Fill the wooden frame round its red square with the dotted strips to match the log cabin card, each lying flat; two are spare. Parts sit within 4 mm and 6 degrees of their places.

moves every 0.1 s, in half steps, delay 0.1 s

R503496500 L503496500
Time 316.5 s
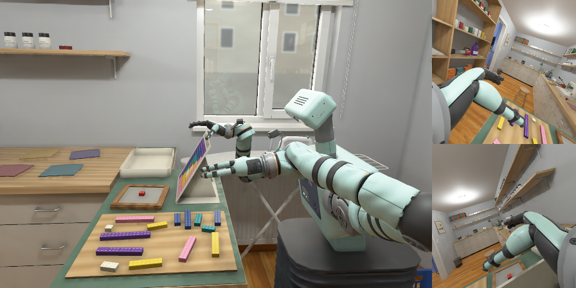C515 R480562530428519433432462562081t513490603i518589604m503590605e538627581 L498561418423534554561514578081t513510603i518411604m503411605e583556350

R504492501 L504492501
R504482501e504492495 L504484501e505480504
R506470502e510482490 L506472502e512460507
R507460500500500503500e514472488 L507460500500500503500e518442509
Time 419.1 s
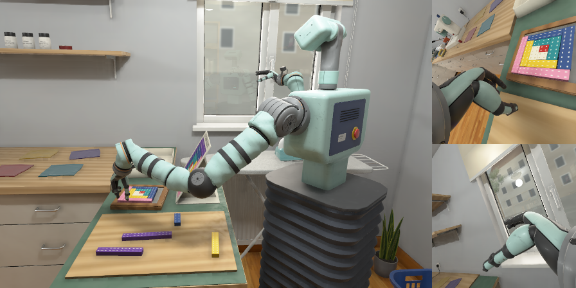C515 R551511632403519514506462592081t513490603i518589604m503590605e622580601 L413615484509599490576487437025t513487605i513434605m505464563e489582439

L533504410486548522500
L533502410488548523500
L533504410491548526500e558506436
L533506407494548525500e562508444
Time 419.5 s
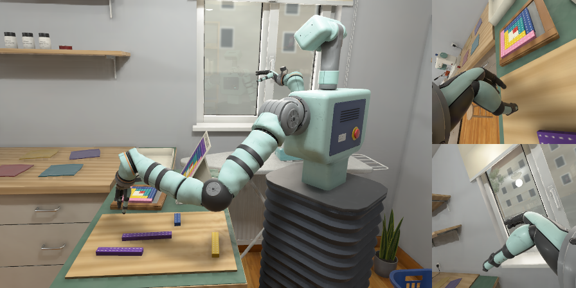C515 R551511632403519514506462592081t513490603i518589604m503590605e622580601 L419617463484597482550492414025t513487605i513434605m505464563e501583422

L533506407495546526500e563506450
L533510407498546526500e563506457
L531512406498546526500e554506468
L528514416499540524500
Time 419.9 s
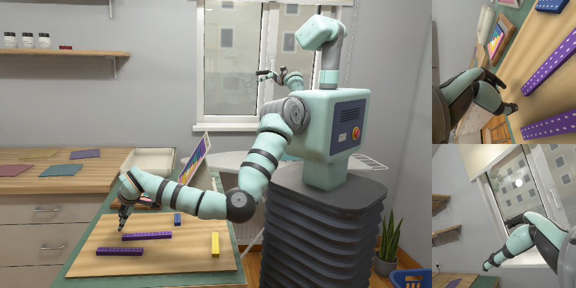C515 R551511632403520514506462592081t513490603i518589604m503590605e622580601 L424619443459591490518498402025t513487605i513434605m505464563e515584413

L523516432503532520500
L516518452502520511500
L510518470499510504500
L505510486499504502500
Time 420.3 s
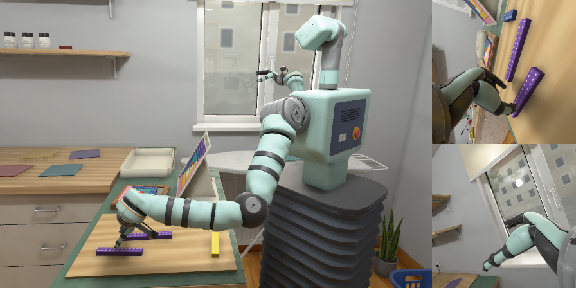C515 R551511632403519514506462592081t513490603i518589604m503590605e622580601 L427624431450586499501500400025t513487605i513434605m505464563e519585411

hold
hold
hold
L503508500t500494500i500505500
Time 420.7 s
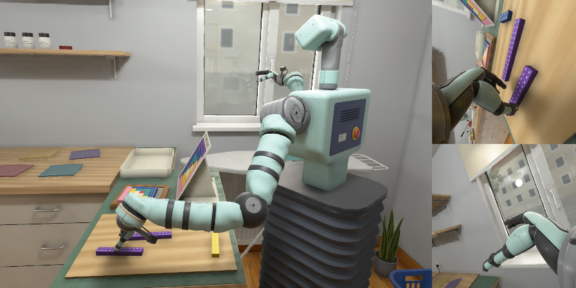C515 R551511632403520514506462592081t513490603i518589604m503590605e622580601 L427624431449586499501500400025t513487605i513434605m505464563e519585411

L501520498502498501500
L500522500t500494500i500505500
L502516501t500495500i500505500
L503508500t500496500
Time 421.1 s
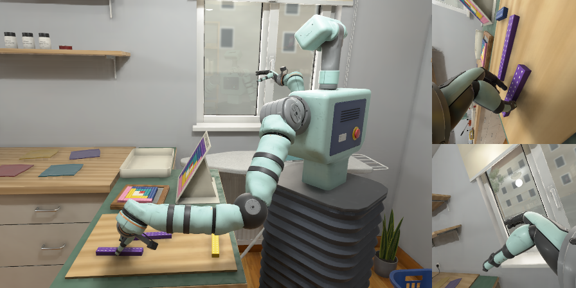C515 R551511632403520514506462592081t513490603i518589604m503590605e622580601 L427629431449586500502500400016t513480605i513440605m506464563e519587413

Lt500496500i500505500
Lt500496500i500505500
Lt500496500i500505500
Lt500498500i500501500
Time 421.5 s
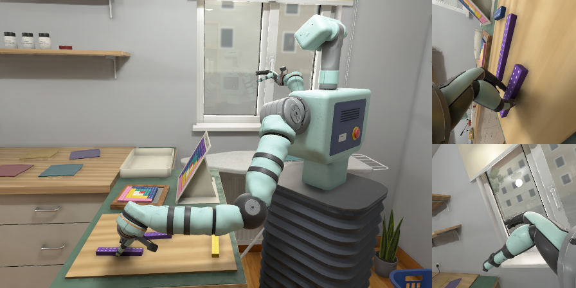C515 R551511632403520514506462592081t513490603i518589604m503590605e622580601 L427630431449586499502500400010t513477605i513445606m506464563e519587414

Lt500496499i501505499m500500499
L502496501t501491497i502510497m500500497
L503494502t501487496i502514496
L503482510m500500497
L500468523497500500500t501487496m500500497
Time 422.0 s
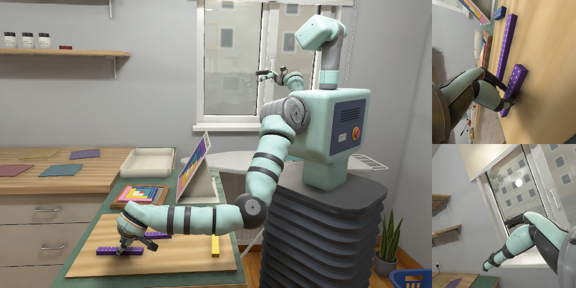C515 R551511632403520514506462592081t513490603i518589604m503590605e622580601 L427628432449586499502500400008t513475604i513446605m506464560e519587413

L497464548
L496464575494502501500i502513496m500500497
L495466596493502500500e481506518
L493472610493500500500
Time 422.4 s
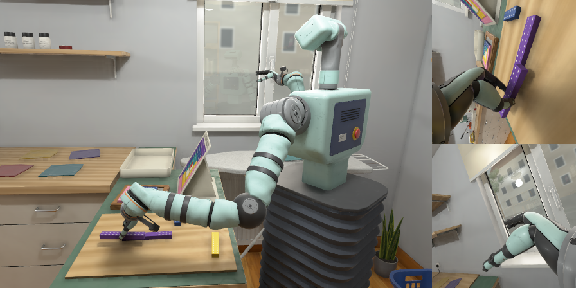C515 R551511632403519514506462592081t513490603i518589604m503590605e622580601 L426621447449586496501496400008t513475604i513446605m506463556e517587415

L492478614493500500500m500500498
L492482614493502500500
L492484614493502500500e457510550
L493484615494502501500m500499498e455512559
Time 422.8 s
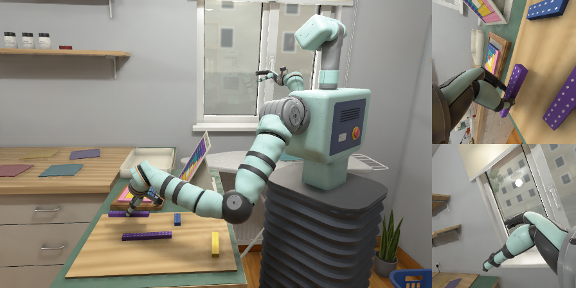C515 R551511632403520514506462592081t513490603i518589604m503590605e622580601 L424618473449586490501489401008t513475604i514446605m506463554e508589424

L495486614494502501500e455508563
L495486614493502500500e454506571
L492488614493500500500
L492490614493500502500
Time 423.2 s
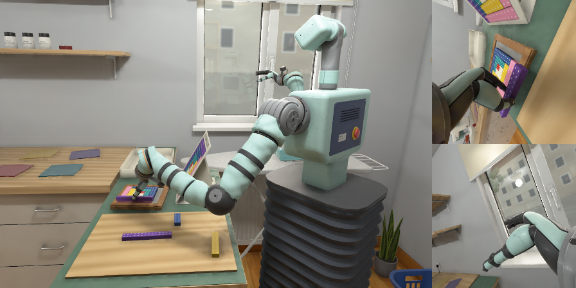C515 R551511632403520514506462592081t513490603i518589604m503590605e622580601 L422616498450585486500483401008t513475604i514446605m506462553e498590439

L495492614493502502500
L495494614493502500500
L495498614493502500500e472488604
L494504611494502501500
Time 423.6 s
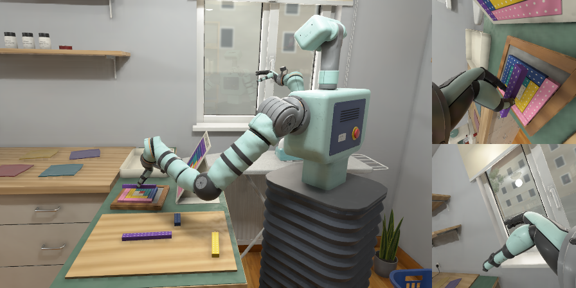C515 R551511632403520514506462592081t513490603i518589604m503590605e622580601 L420616524449584481499477403008t513475604i514446605m506462553e490588460

L495510599494502501500
L498516579
L500522550497500500500
L499522524
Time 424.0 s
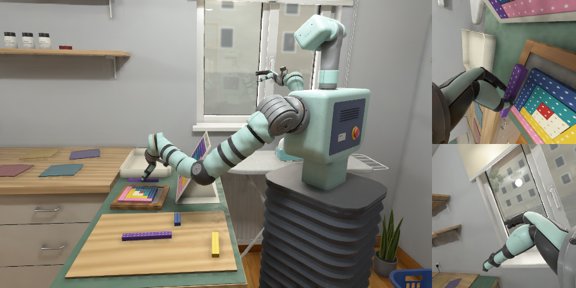C515 R551511632403520514506462592081t513490603i518589604m503590605e622580601 L418620541449583477499473404008t513475604i514446605m506462553e488584476

L501514508
L503502500
hold
hold
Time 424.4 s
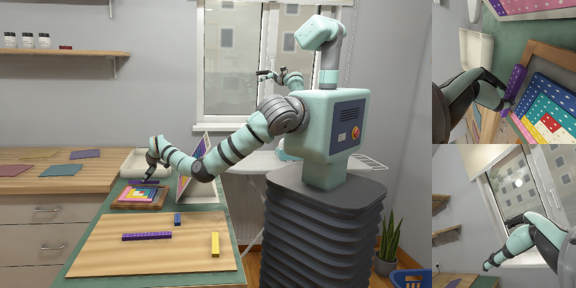C515 R551511632403519514506462592081t513490603i518589604m503590605e622580601 L418622543449583478499474404008t513475604i514446605m506462553e488584478

hold
hold
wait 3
L499506494503500500500
L499514492504500501500
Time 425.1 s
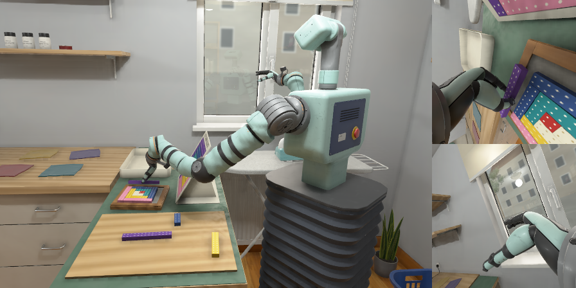C515 R551511632403519514506462592081t513490603i518589604m503590605e622580601 L418623542449583478499474403008t513475604i514446605m506462553e488584477

L500512493
L502506494502500501500
L502504494
L501502498
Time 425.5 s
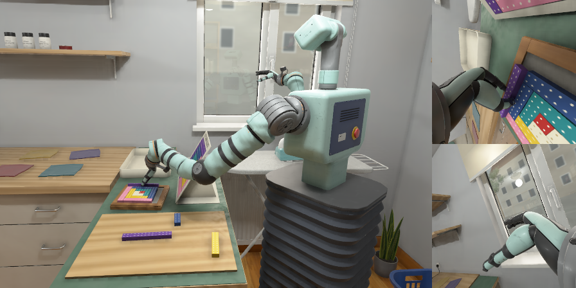C515 R551511632403519514506462592081t513490603i518589604m503590605e622580601 L418625541449583480499476403008t513475604i514446605m506462553e489585476

Lt502488496
L503498500
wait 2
L503500500t501493499i500507498
Lt500499500i500499500
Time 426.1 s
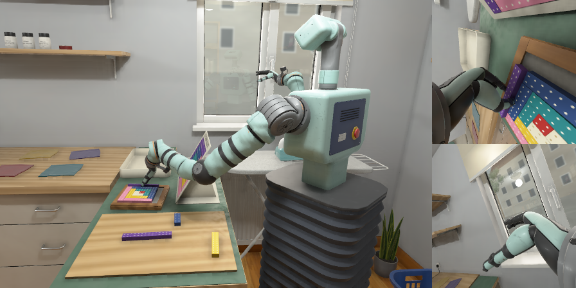C515 R551511632403519514506462592081t513490603i518589604m503590605e622580601 L418625541448583480499476403009t513475604i514446605m506462553e489585476

Lt500501500
L500500500t501501500i501498500
Lt501502500i501497500
L501500498t500502499i500496500
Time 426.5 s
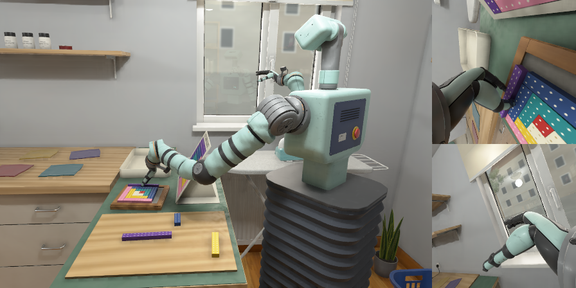C515 R551511632403519514506462592081t513490603i518589604m503590605e622580601 L418626542448583480499476403012t513478604i514446605m506462553e489585476

L501498498t500504500i500493501
L501494498t500503500i500492501
L501484498t500501500i500492501
L501476498i500494501
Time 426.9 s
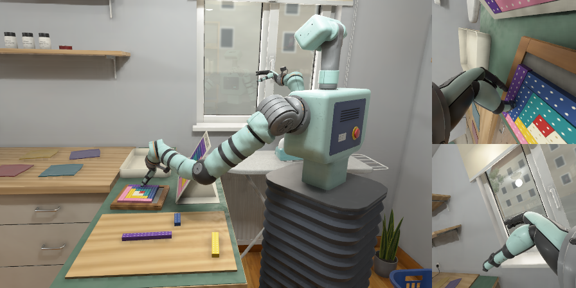C515 R551511632403519514506462592081t513490603i518589604m503590605e622580601 L418625542449583480499476403017t513481604i514441605m506462553e489585476

L501470498i500499500m500501504
L503470500i499502499m500501506
L503480500t500501500i499502499m500501507
Lm500500505
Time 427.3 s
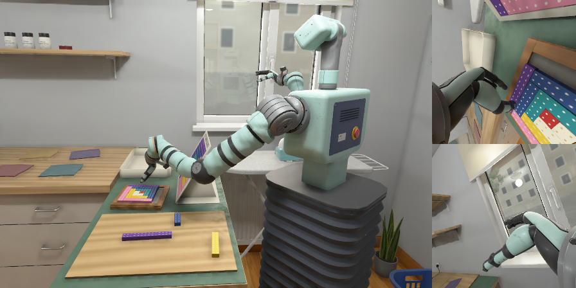C515 R551511632403519514506462592081t513490603i518589604m503590605e622580601 L418620542449583480499476403017t513481604i513439605m506464557e488584476

Lm500500504
L501496498
L502494497t500504500i500496500
L506486485t500505500i500495500
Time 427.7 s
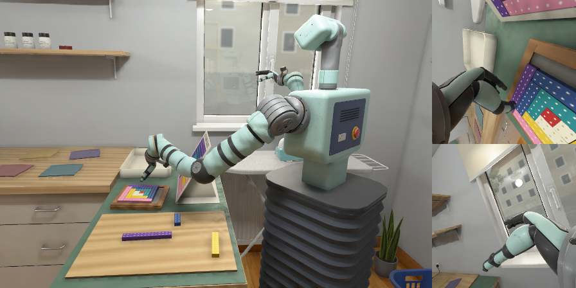C515 R551511632403519514506462592081t513490603i518589604m503590605e622580601 L418619542449583480499476403018t513482604i513439605m506464562e488584476

L511478468503500500500
L517480440506498499500
L525484414506496499500
L531490396508494499500e533530410
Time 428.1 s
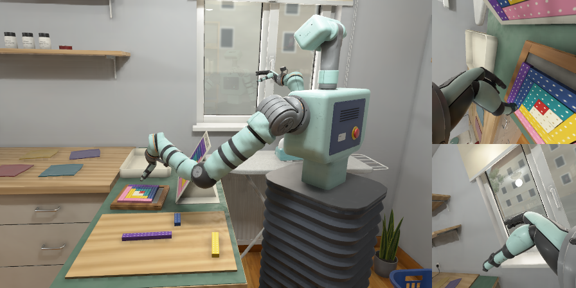C515 R551511632403519514506462592081t513490603i518589604m503590605e623580601 L421616532449584481500478402025t512486604i513434605m506464562e491588463

L532496384508494499500e542528401
L533500380508494499500e547520398
L533502380508494499500e553510400
L533502382508494499500e559504405
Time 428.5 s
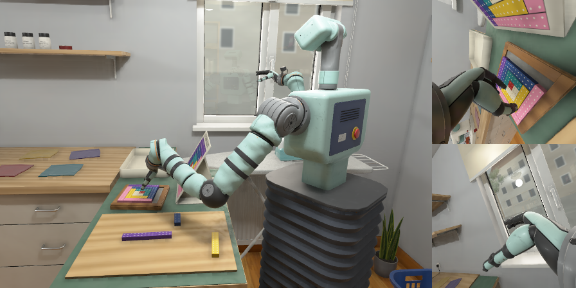C515 R551511632403519514506462592081t513490603i518589604m503590605e622580601 L428616507450585485504485401025t512486604i513434605m506464562e501593441

L533504382508496499500e563500410
L533506380508496499500e568496416
L533506380508494499500e573492423
L535508381508494499500e576490432
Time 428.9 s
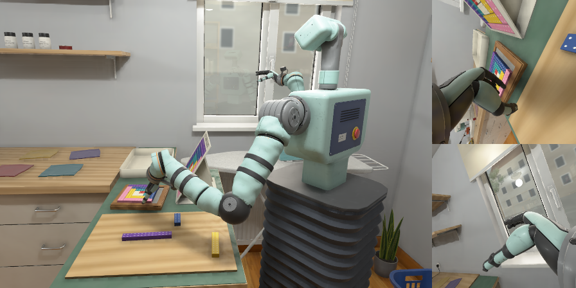C515 R551511632403519514506462592081t513490603i518589604m503590605e622580601 L435617481451586490507492401025t512486604i513434605m506464562e517592422

L535512384508494499500e575488444
L529516399507496500500e565490457
L524518418507496500500e552492471
L518518443e536498485
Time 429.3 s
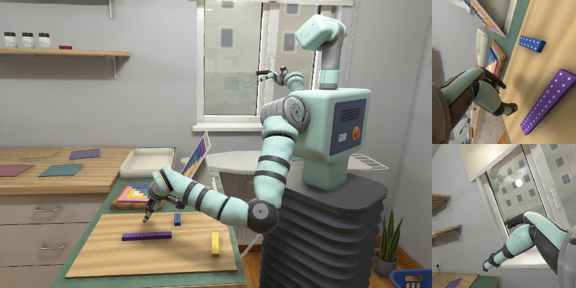C515 R551511632403519514506462592081t513490603i518589604m503590605e622580601 L441621458451587494511499401025t512486604i513434605m506464562e531590412

L510518467
L505512486
hold
hold
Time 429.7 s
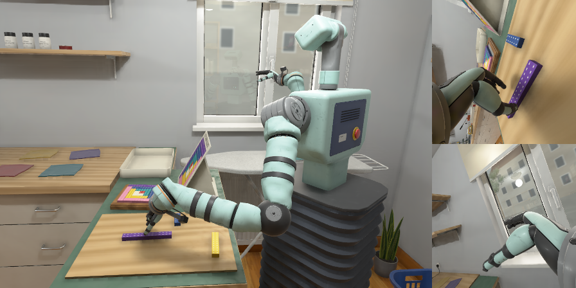C515 R551511632403519514506462592081t513490603i518589604m503590605e622580601 L443624451451587494512500401025t512486604i513434605m506464562e534590411

hold
hold
hold
L502496501
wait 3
L501508498t500495500i500505500
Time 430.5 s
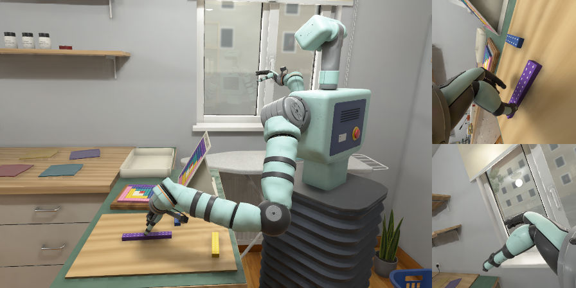C515 R551511632403519514506462592081t513490603i518589604m503590605e622580601 L443624451451587494512500401025t512486604i513434605m506464562e534590411

L502520497502498501500
L504522498
L503518500500500500500t500497500i500504500
L502510501t500497500i500504500
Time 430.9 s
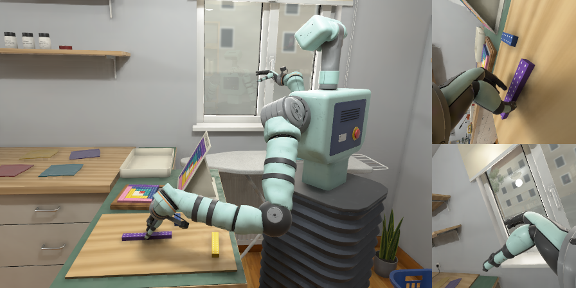C515 R551511632403519514506462592081t513490603i518589604m503590605e622580601 L443629451451587494512500401018t513482604i513439605m506464562e535592413

Li500504500
Lt500497500i500504500
Lt500497500i500504500
Lt500497500i500504500
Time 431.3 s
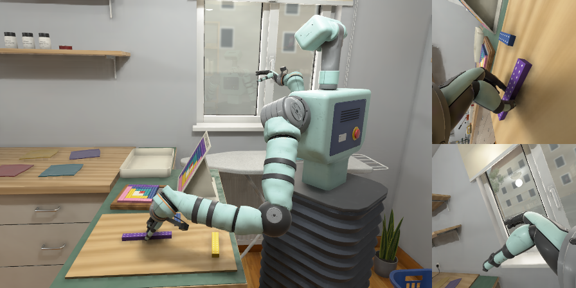C515 R551511632403519514506462592081t513490603i518589604m503590605e622580601 L443630451451587494512500401012t513478604i513444605m506464562e535592413

Lt500497500i500504500
Lt500501500i500499500
L502494501t500496499i501504499
L501482506500504500500t501491498i502509497m500500498
L500468513497510500500t501487497i502513496m500500497
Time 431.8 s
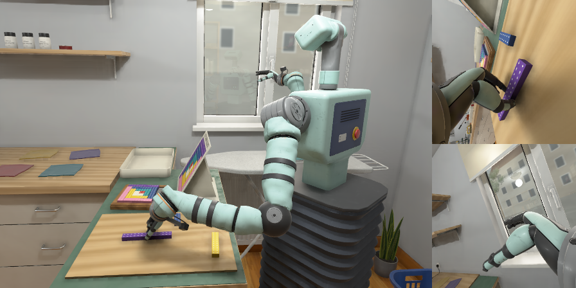C515 R551511632403519514506462592081t513490603i518589604m503590605e622580601 L443629452451587494512500401010t513477604i513446605m506464562e534592413

L500462533497524500500
L499462552494538501500t501488497m500500497
L496466565492548501500e436480502
L496472575492556501500m500500497e428480513
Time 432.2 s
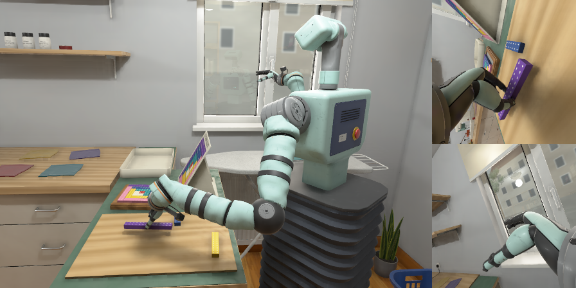C515 R551511632403519514506462592081t513490603i518589604m503590605e622580601 L442622460450587502490496401009t513476604i513447605m506464559e524587411

L495478579492558501500e423478519
L497480580492558501500e421480528
L497484580493558502500m500500497
L495484579494558505500
